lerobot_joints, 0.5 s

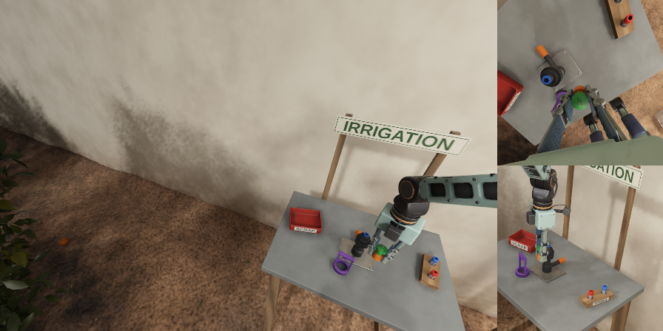R joints 35 46 42 103 -42 47 -133, 524 -39 911, 0 -1 -100, -33 -94 1, 28. Torso joints 405. Base. Camera -2 172 1555, 72 34 -61, 43 -90 0
{"j1.pos": 35.4, "j2.pos": 46.2, "j3.pos": 41.9, "j4.pos": 103.3, "j5.pos": -42.2, "j6.pos": 47.1, "j7.pos": -132.7, "grip.pos": 20, "t1.pos": 404.7, "forward.pos": 0.0, "left.pos": 0.0, "turn_left.pos": 0.0}

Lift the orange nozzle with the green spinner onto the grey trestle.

{"j1.pos": 30.8, "j2.pos": 54.9, "j3.pos": 33.6, "j4.pos": 103.8, "j5.pos": -50.0, "j6.pos": 37.2, "j7.pos": -127.4, "grip.pos": 16, "t1.pos": 404.8, "forward.pos": 0.0, "left.pos": 0.0, "turn_left.pos": 0.0}
